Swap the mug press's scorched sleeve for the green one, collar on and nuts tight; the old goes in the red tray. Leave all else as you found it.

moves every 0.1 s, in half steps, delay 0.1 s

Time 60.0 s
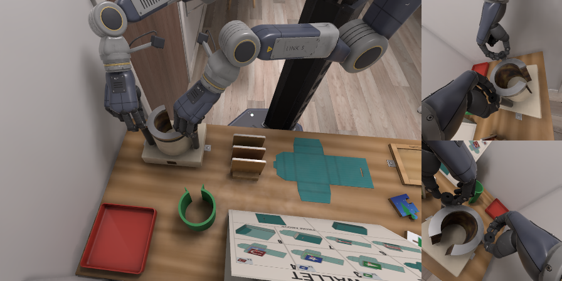C560 R447618334500600500506500400021t515529624i524566625m506566625r490542558l478541553e492571418 L483618330499600500588501547022t516471624i521435625m504434625r487437621l473436609e582582358

R503498497503586500500t501497500i500504500m500504500e571532494 L503502500500582497500t499502500i500498500m500497500r500497500l500497500
R504498499500600500500m500503500e590526471 L504502499500594500500m500499500
R504500502500606500500t501499500i500501500e586512458 L504498499501598501500
R503500500501604501500i500499500e571496447 L504498499501598501500
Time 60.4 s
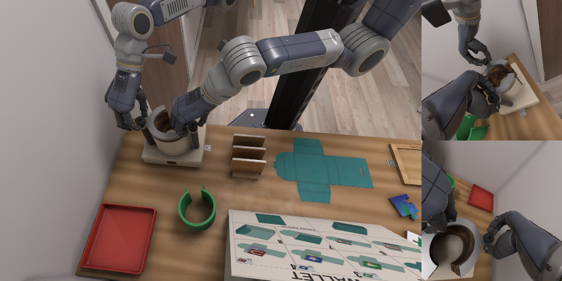C560 R447617333501600500449500414028t516526624i524569625m506569625r490542558l478541553e506577416 L483618330500600499600500493027t516474624i521432625m504432625r487435621l473433609e580581353

R503502500503600500500 L501498499501594501500t500501500m500499500r500496500l500496500
R503502500503592500500 L501498499501588499500t500502500i500499500l500495500
R501500501503580503500t500499500r500500502l500500501 L503498500501580499500r500496500
R503498500503558503500e503472453 L501496501501558501500t499501500
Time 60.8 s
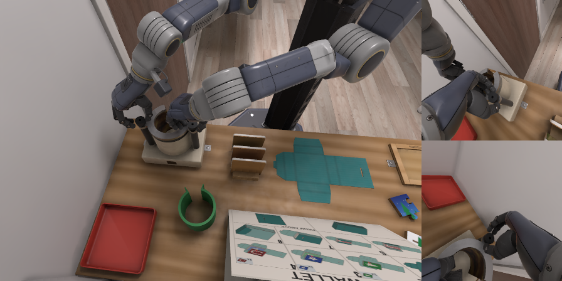C560 R447618333501600499404501473029t515525624i524568625m506570625r490542558l478541553e516575406 L484618329500600500571500430028t516475624i521432625m504431625r487432621l473430609e568573341

R504498502501528501500 L501496501501526501500i500499500
L504496502500506500500
hold
R503498503501500499500i500501500r500499501l501500501
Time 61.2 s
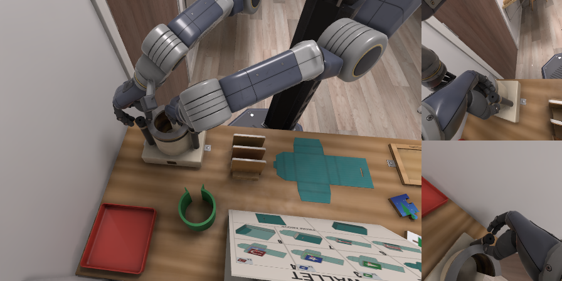C560 R447618333500600500400500500030t515524624i524568625m506570625r490542560l478541554e517572400 L484618329500600500550500413030t515476624i521431625m504431625r487430621l473428609e563568337

Rr500499503l501498503
Rr500499504l501499504
Rt500501500m500499500r500499505l501499505 Lt500499500m500499500r500504500l500504500
R503498500500498500500t501513497i499495499m500494498r500500502l500500502 L501500501500498500500t501487497i500506499m500502500
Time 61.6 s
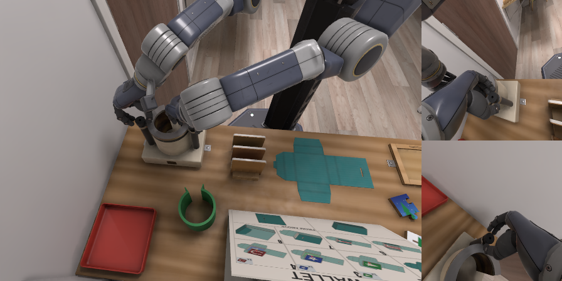C560 R447618333500600500400500500030t515524624i524569625m506570625r490541563l479539556e517571400 L484618329500600500550500414030t515476624i521430625m504431625r487430621l473428609e563568337

R504498502500488500500t500503500i500499501m500497500r500500502l500500502 L501500504500488500500t500498500i500502500r500502500l500502500
R503500503500470500500t499499500i500497500m500497500 L501498504500470500500t500499500i500503500m500504500r500502500l500501500
R500498503499448501500t501514496i499496499m500494498r500500499l500500499 L501498504500450500500t502487497i499506499r500502500l500502500
R498498504499422499500t503529489i498488496m500487494r500500497l501500497e488524549 L501500504500428500500t504470488i499515495m500506497
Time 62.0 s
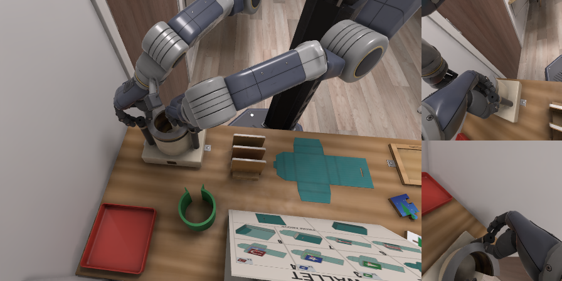C560 R447618333500600501401500483025t515527624i524567625m506566625r490540566l479539560e517574405 L484618329500600500564500423024t515472624i521433625m504434625r487434621l473432609e568572340

R498498504499404499500t503533486i498487495m499486493e462522560 L500498503499412499500t505464484i499518494m500507497
R500496503499396501500t502530488i499487496m499486494r500500497l501501497e440512562 L498498504499404499500t504471487i499516494m501506497
R499496501497394500500t500528489r500500497e425498551 L496498504499404501500t503474490i499517495m501508498r500503500l500502500
R499496501497396500500t499524491i499489497m501488496l500500498e415484535 L496498501499408501500t503478492i499514496m501507498
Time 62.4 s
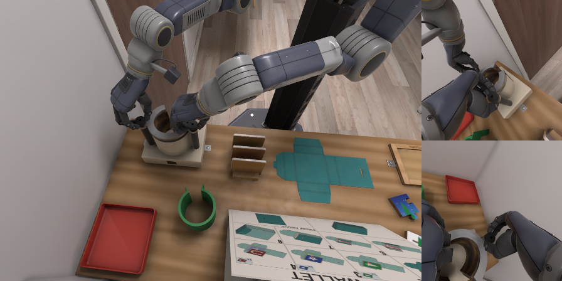C560 R447618333500600501430501428019t518531623i523565624m505565624r490540563l479539556e510577415 L484618330501600501596499471019t515468623i521434625m504434624r487435621l473433609e577579349

R498496504497404500500t498520493i498492498m501491497r500500497l500500498 L496498501499412501500t502482494i499511497m500505499
R497496503499418499500t498516495i499495499m501493498l500500498 L497498500497422500500t502485496i499509498m500503499e502504531
R499496501499436499500t497511497i499496499m500494498r500501497l500501498 L497498500497438500500t502489497i500506498m500502499
R499496501499466499500t496508498i499498499m500496498l500501498 L499498499499466501500t501492498i500505499m500501500
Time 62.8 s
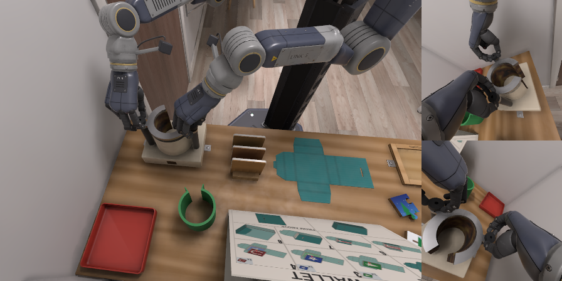C560 R447618334499600501501501400020t517530624i524565625m506565625r490540559l479540553e493571417 L484618330500600500591500541021t514469624i521434625m504434625r487438621l473435609e582582358

Rt496505499i499499500m500497499r500501498l500501498 Lt501494498i500503499m501500500
R500498500500498500500t496504499m500498499 Lt501495499
Rt497507498i500497499m500495498r499501499l500501499 L499498499499500499500
Rt498509498i500496499 Lt502491498i499505499m500502499
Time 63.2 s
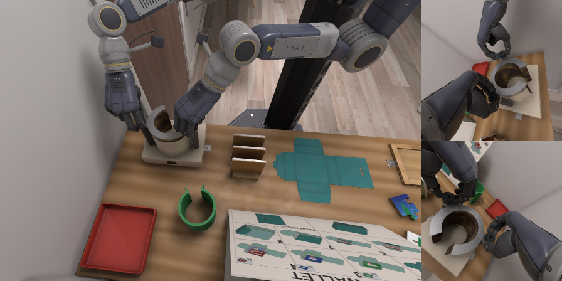C560 R447618334500600500511500401022t516529624i523566625m506566625r490541557l478541552e492570417 L483618330499600500587501550022t514471624i521434625m504434625r487438621l473435609e582582359

R499498501t498510498i500495499m500493499r499501499 Lt502488497i499505499
R499496501500506500500t499507498i499497499m500495499 L500500500500504500500t501491498i500504499
R500498503500522500500t500502500i499499500m500499500 L500500500500522500500t500498499i500501499m500500501
R501498501500542500500t500499500i500501500m500501499r500499500 L501498499500542500500t500501500i500499500m500498500r500499500l500499500
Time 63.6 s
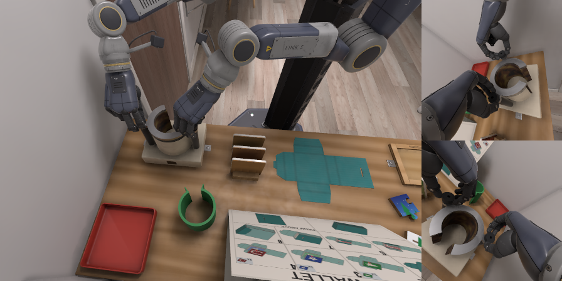C560 R447618334500600500509500400021t516529624i524565625m506566626r490542556l478542551e492570417 L483618330500600500587500549022t514471624i521435625m504434624r487438621l473435609e582582359

R500498500500568500500t500497500i500503500m500502499 L503500500500564500500t499503500i500497500m500497500r500497500l500497500
R501500499501586499500m500502500 L503500500500580500500i500497500m500497500
R504500499501596501500m500502500e566520483 L503498500500590500500m500499500
R503498500501604501500t500498500r500500501l500499501e579512456 L503498500500598500500t500501500i501500500
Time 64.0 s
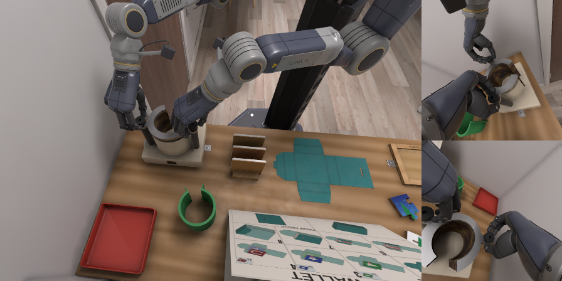C560 R447618333501600500454501411027t515526624i524568625m506568625r490541556l478542551e505577418 L483618330501600500600499498028t514474624i521432625m504431625r487436621l473433609e579580353

R503500500501606501500i500499500e570496440 L504498499501598501500t500502500i500500501r500495500l500495500
R503500500501604501500i500500501r500500502e546482435 L504498499501596501500
R504500499501592501500i500501500l500500501 L503498500501588501500t501501500m500499500
R503500500503576500500i500501500r500500502l500500502 L501496499501576501500i500499500m500499501l500499500
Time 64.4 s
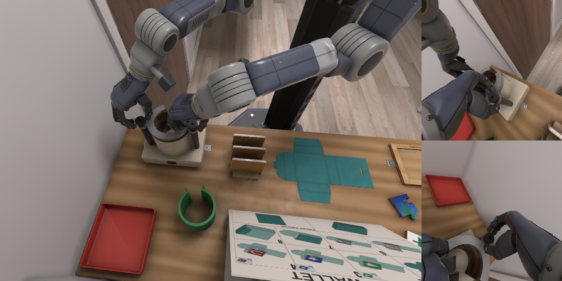C560 R447618333501600499407500462028t515525624i524568625m506569625r490541557l478541552e515576409 L484618330500600500579499438029t514475624i521431626m504432625r487432621l473429609e571575344

R503498503503550500500l501497503 L501496501500548500500r500499500
R503496503501520501500r500500502l501498503 L503496503500518500500
Rr500500502l501499503 L503498503
Rr500500502
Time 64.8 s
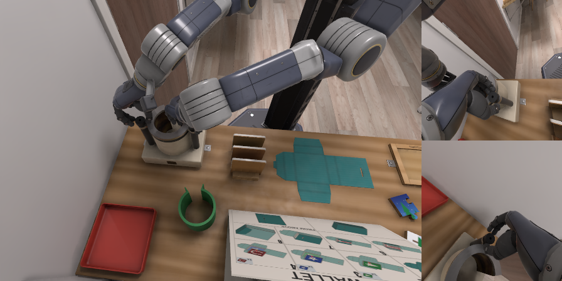C560 R447618333500600500400500500029t515524624i524569625m506569625r490541560l478539555e515572401 L484618329500600500550500413031t515476624i521430626m504430626r487430621l472428609e563567337

Rr500500502
Rr500500502l500500502
Rt500504500i500496500m500496500r500499504l500500503 Lt500496500i500504500m500504500r500504500l500504500
R501500501500498500500t501509498m500497499 L501498501500498500500t501492499i499505499m500503499
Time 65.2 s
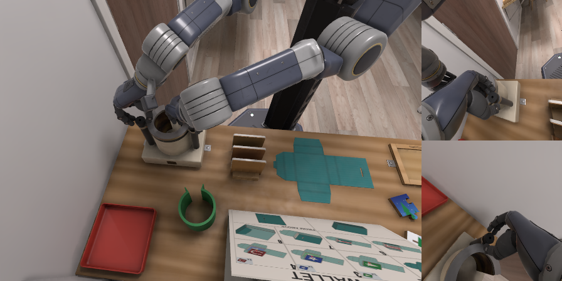C560 R447617333500600500400500500029t515525624i524569625m506569625r490541562l478539557e515572401 L484618329500600500550500413031t515476624i521430626m504430626r487430621l472428609e562567337

R501500501500490500500t502525492i498488497m500489496r500500499l501500499 L503498503500490500500t500500501i500502500m500501500r500501500l500501500
R501498501500474500500t504539483i497483494m499484493r500500497 L503500503500474500500t500496499i500504499m500502499r500505500l500505500
R500498503500454500500t504534485i498486494m499486494l501501497 L503500503500456500500t501488497i500508498m500504499r500506500l500505500
R498496504500426500500t502526490i499488496m499489496r500500497l501501497 L500498503500432500500t502479493i499512497m500506498
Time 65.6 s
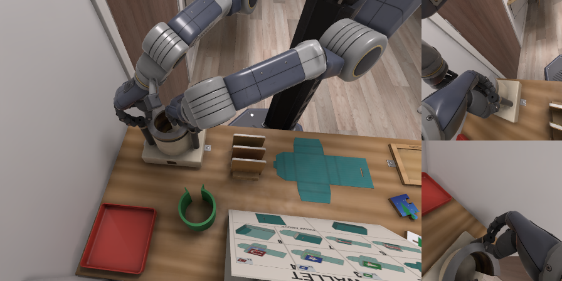C560 R447618333500600501400500490020t516530623i523564625m506565624r490540563l479539558e515573403 L484618329500600500558500419025t515473624i521433625m504433625r487433621l472431609e565570339

R497496503499406499500t501522492i499490497m500491497e471524560 L500498503499412499500i499511497m500506498
R499496501497396500500t500519494i499492498m501492498r500500497l500500498e441514566 L499498501499404499500i499512497m500507498l500502500
R499496501497394500500t500516495i499493498m501494498r500501497l500500498e426500555 L499498501499404501500t502483495r500501500
R500498503497398500500t499512497i499495499m501495499l500500498e425486537 L499498501499408501500t502485495i499511497
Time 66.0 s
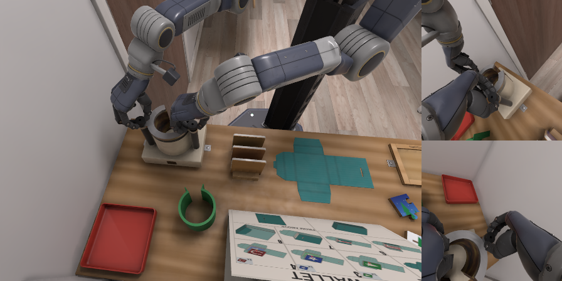C560 R447618333500600501435501424020t516530624i524565625m506565624r490540560l479540554e505577418 L484618330501600500597499477021t515470623i521434625m504434625r487439621l472437609e579580352

R500498503497404500500t499508498i499497499m500497499r500501497l500501498 L497498500500414500500t501489497i499508498m500504499
R501498501499414499500t499506498m500497499r500501498l500501498 L499498499500422500500t501492498i500506498m500503499
R501498501499428499500t498505498i500497499m500498499 L501498499499432501500t501494499i500504499m500502500
R501496501497456500500t498507498i500496499m500496499r500501499l500501499 L501498499499458501500t501496499i500502499
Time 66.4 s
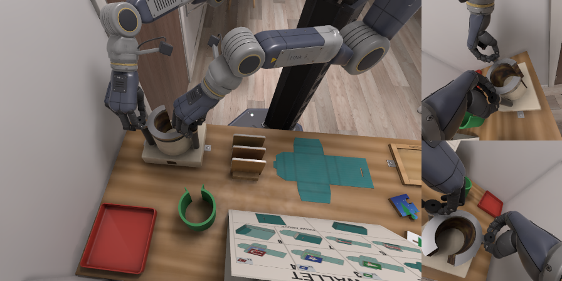C560 R447618334500600501497501400021t516529624i523566625m506566625r490541557l478541552e493571418 L483618330500600500592500538022t515471624i521435625m504435625r487440621l472438609e582582358

Rt499512497i500494499m500494498r500501499 L501498499500484500500t501497500m500501500
Rt500520494i499491498m500491497 Lt501497500i500501500
R501496501500500500500t500518495 Lt500497499
Rt500511497i499494498m500493498r499501500 Lt500497499
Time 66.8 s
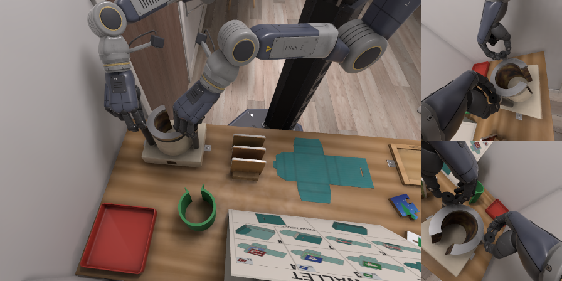C560 R447618334500600500510500401020t515530624i524565625m506566625r490542556l478542551e492570417 L483617330500600500586500550023t515473625i521435625m504435625r487440621l472438609e582582358

Rt500509498i499495499m500495499 Lt500498499i499500500
Rt499507498i499496499
R503496500t499505499i499497500m500496499
Rt499504499i499498500m500497499 Lt500495499i500502499
Rt499503500r500500501l501499501 Lt501492498i500503499
Rt500502499i500499499m500498499r500499502l501499502 Lt501491498m500501499
R501496501t500503499r500499503 Lt501489498i500504499m500502499
R501496501500506500500t500502500i500499500r500500501 L501498501500508500500t500494499i500502500m500501500
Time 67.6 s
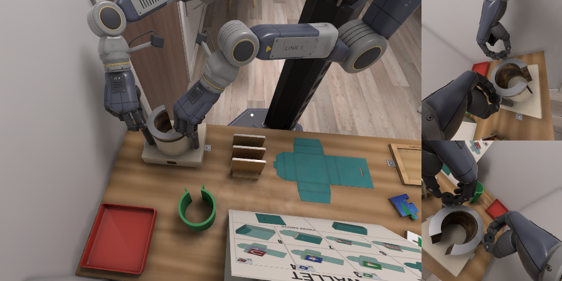C560 R447617333500600500510500401022t515528624i524566626m507566625r490543557l478541552e492570417 L483618330500600500587500550023t515473624i521435625m504435625r487440621l472438609e582582358

R501498501500524500500t500501500i500500501m500499500r500501499l500501499 L501498501500524500500t500499500i500501500m500500501
R503498500500548500500t500499500i500501500m500501500 L503500500500546500500t500502500i500499500m500499500r500499500l500499500
R503498500500572500500t500497500i500503500m500503500r500500498 L503500500500568500500t500503500i500497500m500497500r500497500l500497500
R503498500501588501500t500496500i499504500m500504500r500500499e558526498 L503500500500580500500t499503500
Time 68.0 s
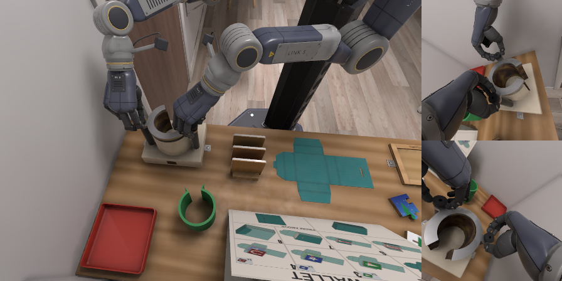C560 R447617334500600500491500400024t515528624i524567626m507566625r490543557l478542552e495573419 L483618330500600500595500532024t516473624i521434625m504435626r487440621l472437609e582582357

R503498497501598501500e572518474 L503498500500590500500m500497500r500497500l500497500
R503500497500604500500m500501500r500498502l501498502e574506453 L504498499501596501500i500499500m500498500r500493500l500493500
R503502500501602501500r500499504l500499503e554494447 L504498499501594501500i500499500r500493500l500493500
R504502502503598500500i500499500l501498505 L503498500500590500500m500499500
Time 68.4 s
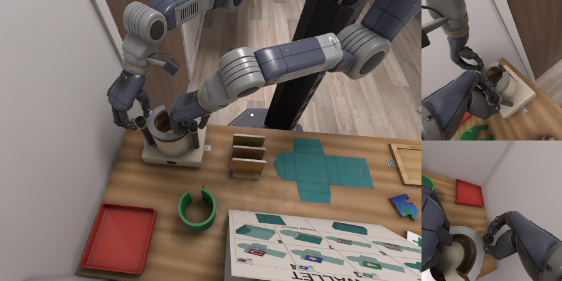C560 R447617333501600500420500440031t515524624i523570626m507570625r490542558l478541553e513577412 L483618330500600500591500458030t515476624i521432625m504431625r487433621l472431609e574577346

R501498501501588501500r500498504 L503498500501582499500i500499500
R501498501501574501500r500499505l500500503 L503498500501572499500
R501498501501546501500r500499505l500500502 L501496501501546501500
R503496503501518501500r500500502l500500502
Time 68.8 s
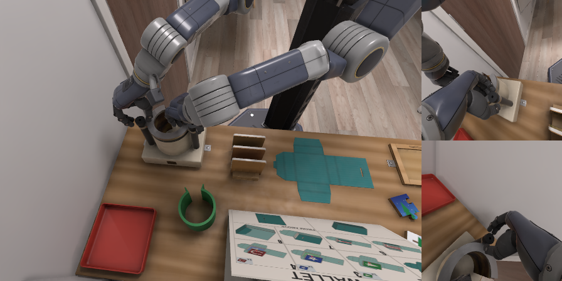C560 R447617333500600499400500492031t515524624i523569626m507570625r490540563l479540557e513573404 L484618329500600500556500417031t515476624i521431625m504430625r487430621l472428609e564569338

Rr500500502 L503498503500502500500
R504498502r500500501
hold
Rt500503500i501496499m500498500 Lt500497500i500502500m500503500r500502500l500503500
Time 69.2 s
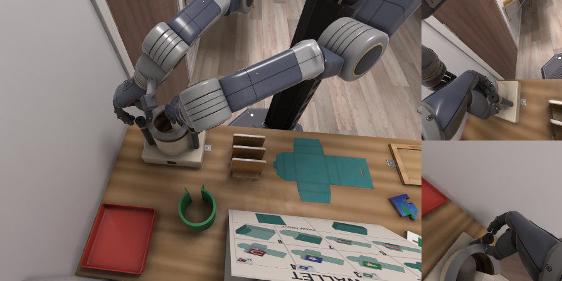C560 R447617333500600500400500500031t515524624i523569626m507570625r490540566l478540559e513572402 L484618329500600500550501413031t515476624i521431625m504430625r487430621l472428609e563567337

R501500501501498499500t501504499i500496499 Lt500496500m500501500r500504500l500505500
R501500501501494499500t502517496i499490498m499492498r500500498l501500499 L501498501500496500500t502481495i500510498m500505498
R501498501500482500500t500501500i499500500m500499500r500501500l501499501 L503498503500480500500t500499500i500501500m500501500
R500498503499464501500t501514497i499494499m500494498r500500499l501500499 L503500503500462500500t501485496i500508498m500505499r500505500l500504500
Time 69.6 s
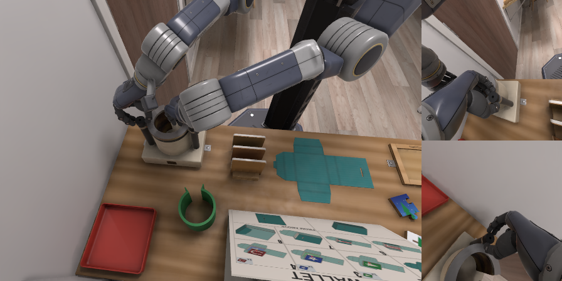C560 R447617333500600501400500498023t515528624i523565625m506567625r490540566l478540559e513572402 L483618329500600500551500414024t515472624i521433625m504433625r487433621l472432609e563567337

R501498504499438499500t502525491i499489496m500491496r500500497l500500497 L501498504499436499500t503476492i499514496m500506499
R501498504499414499500t502527490i499488496m499489496r500500497l501500497 L501500504499410499500t504476491m500506498
R500498503499406501500t501523492r500500497l501500497 L498500504499398501500t503479493m500507498r500503500l501503500
R500498503499406501500t500518494i499490497m500491497r500500497l501501498e463508537 L498498504499396501500t503484495i499511497m501506498
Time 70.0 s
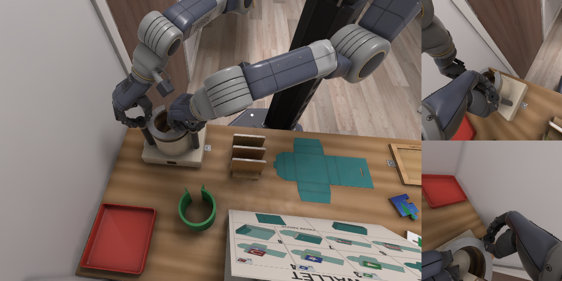C560 R447617333501600501411501455020t516530624i523564625m506565624r490540563l479539556e513576411 L484618329501600500585500447020t514469624i521434625m504435625r487438621l472436609e573576345

R500498503499406499500t500515496i499492498m500493498l500500498 L496498504500398500500t502488497i499508498m501504499e532524561
R498498504499406499500t500511497i499494499m500495499r500500497l500500498 L496500501500398500500t502492498i499506499m501503499e510512567
R500498503499414499500t499507498i499496499m500497499r500501497l500500498 L499500501497408500500t502494498i500504499m500502499
R500498503499426499500t499505498i500497499m500498499l500501498 L499498501497424500500t502495499i500503500m500501500e490500531
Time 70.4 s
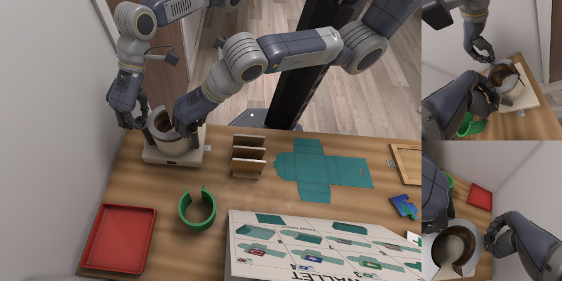C560 R447617333500600501470501405020t516530624i524565625m506566625r490540560l479540554e502575415 L483618330500600501595500532021t515471624i521434625m504435625r487440621l473438609e581582360

R500498503499450499500t498503499i500497499 L497500500497450500500t502497499i500502499
R500496503499478499500i500498500m500498500r499502500l500501500 L499500501499480499500m500500501
Rt498508498i499495499m500496499 Lt502497500i500501500m500499500
R501498501t499513497i499492498m500494498r500501500 L501498501500500500500
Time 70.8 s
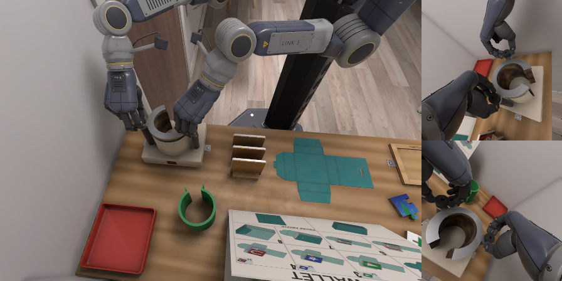C560 R447617334500600500500500400022t516529624i524565625m506566625r490542558l479541552e498572414 L483618330500600500581500559023t515472624i521435625m504435625r487440621l473438609e580582363

Rr500501499l500501499 Lt502494499m500501499
Rt499510497i499493498 Lt502496499m500501500
R500498500500512500500t500505499i499497499m500497499r500500499 L500500500500512500500t501498500i500501500
R500498500500532500500t500499500i500501500m500501500r500499501l500499501 L500500500500532500500t500501500i500500499m500499500
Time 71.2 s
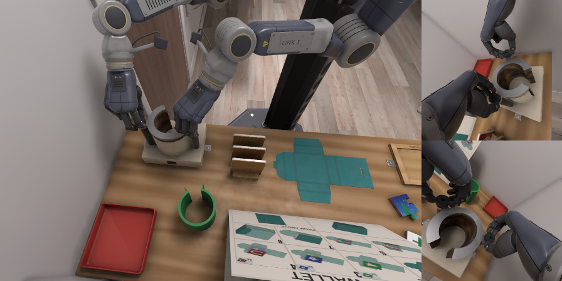C560 R447617334500600500499500400021t515530624i524565625m506566625r490543557l478542552e499573414 L483617330500600500582500558023t515472624i521434626m504435625r487440621l473438609e580582362

R501498501501554501500t500498500i500502500m500502500 L501500501500556500500t500502500i500498500m500498500r500498500l500498500e506500478
R501500501501574501500t500497500i500503500m500503500r500500501 L504500502500580500500t499503500i500496500m500496500r500496500l500496500e506496454
R503500500500586500500m500503500 L504500499500594500500t499503500m500496500r500496500l500496500
R503500500500590500500m500501500 L504500499500598500500r500495500l500495500
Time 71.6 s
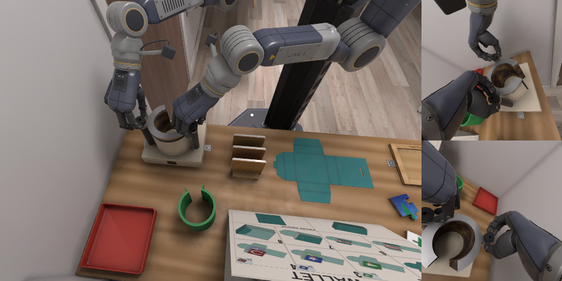C560 R447617334500600501462501408025t515527624i524567625m506568625r490542558l478541553e505576416 L483618330500600500598500522027t515475625i521433625m504433625r487438621l473436609e581582357

R501500499501590501500i500502500r500500501 L503500500501600501500t500501500r500494500l500493500
R501498499501594501500t500499500r500498503l500500502 L503498500501604501500
R503498500501594501500t500498500r500499505 L503496500501602501500
R503498500501582501500 L504496499501586499500t500499500r500498500
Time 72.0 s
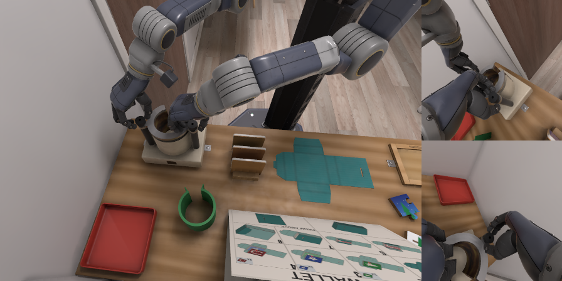C560 R447617333501600500411501454028t515526624i524569625m506569625r490542559l478541553e511576412 L483618330500600499585500447031t515477625i521431626m504431625r487431621l473429609e572576346

R503498500501564501500m500501500r500500502l500500502 L504498499501564499500r500499500
R503498503500534500500r500500502 L503498503501534501500
R503498503500510500500
Rr500500502l501500502
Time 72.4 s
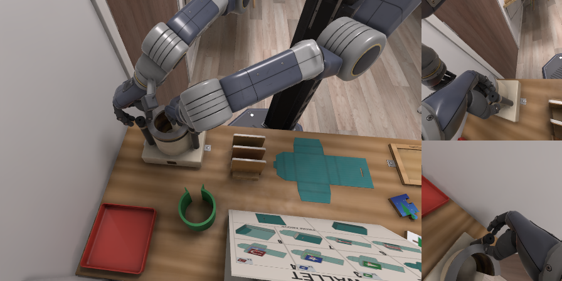C560 R447617333500600500400500499030t515524624i524570625m506570625r490541563l478541556e511572404 L483618329499600500550501414031t515476625i521431626m504431625r487430621l473428609e562567338

hold
hold
Rl500499501
R501502501
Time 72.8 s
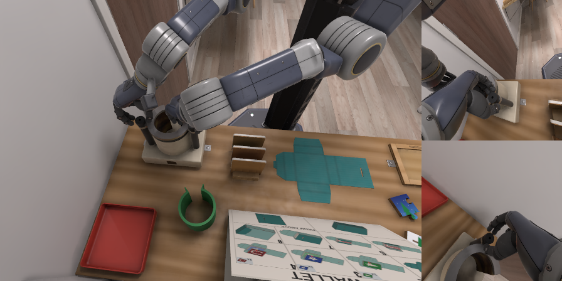C560 R447617333500600500400500500030t515524624i524570625m506570625r490541565l478541558e511572403 L484618329499600500550501413031t515476625i521431626m504431625r487430621l473428609e562567338

hold
Rl501500501
Rl501500501
L503498500
R501500501t500501500i499498500m500499500r500499501l500499501 Lt500497500i500502500m500501500r500501500l500501500
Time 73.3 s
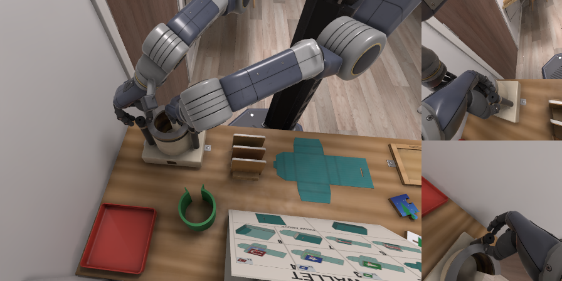C560 R447617333500600500400500500030t515524624i524570625m506570625r490541566l479540559e511572404 L484618329499600500550501414031t515476625i521431626m504431625r487430621l473428609e562567338

R501500501500498500500t500504500i499495500m500496500 Lt500496499r500504500l500504500
R501498501500496500500 L501498501499496499500t501484496i499508498m500504499
R501498501500484500500t501508499i500496499m500497499r500500499l500500499 L500498503499482499500t500498500i500503500m500504500r500503500l500503500
R501498501500466500500t502521494i499491497m500492497r500500497l501500498 L501500504500466500500t501489497i499507498m500503499r500504500l500504500
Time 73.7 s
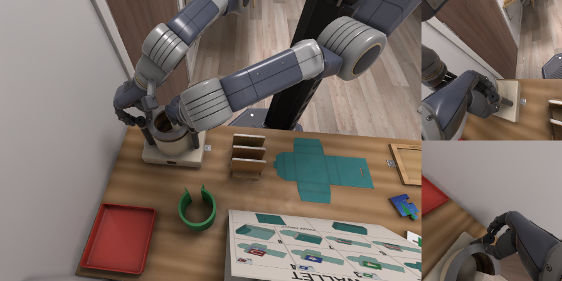C560 R447618333500600500400500497024t515527624i523566625m506566625r490540566l479539560e511573405 L484618329500600500553500415022t515470624i521433625m504433625r487433621l473431609e564569338

R501498504500454500500t502519494i499493497m500493497l501500497 L501498504500446500500t503478492i499513496m500504498
R500498503500448500500t501519494i499491497m500492497r500500497 L500500503500428500500t504474490i499513496m500504498
R500498503500442500500t500519494i499490497m500491497r500500497l501500497 L500498503499426501500t503478493r500502500l500502500
R500496503497438500500t500520493i499489497m500490497r500500497 L498498504499432501500t503480493
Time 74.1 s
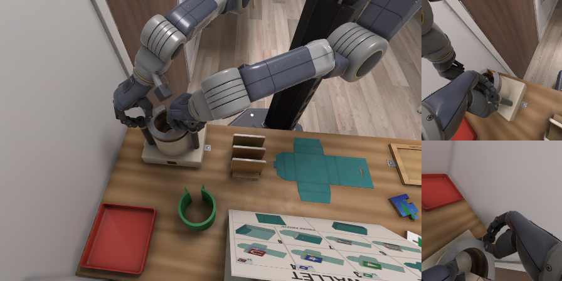C560 R447618333500600501406501467020t516530624i523565625m506565624r490540564l479539557e512576410 L484618329500600500581500441020t515469623i521434625m504434624r487437621l473435609e571575344

R499496501497456500500r500500497l501500498 L497498503500454500500t503483494i499511497
Rt500518494i498490498m499491497r500500497l500500498 Lt502487496i499508498m501502500
R499498501500496500500t499516495i498492498m499492497l500500498 Lt502489497
Rt499513496i499494499m500494498r500501497l500501498 Lt502490498i500506499m500501500
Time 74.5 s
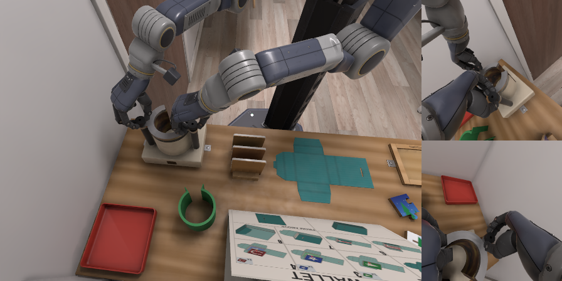C560 R447618333500600500421500439020t516529624i524564625m506565625r490540560l479539554e511577414 L484618330500600500596500472021t514469624i521434625m504434625r487438621l473436609e577579350

Rt498510498i499496499m500496499l500501498 Lt502492498
Rt498507498i499497499m500498499 Lt502493499i500505499
R500498503500514500500t499504499i499498499m500499499r500500501l500499500 L500500500500514500500t501497499i499502499m501500500
R500498503500534500500t500501500i500500499m499500500r500499501l500499501 L500500500500534500500t500500499i499499500
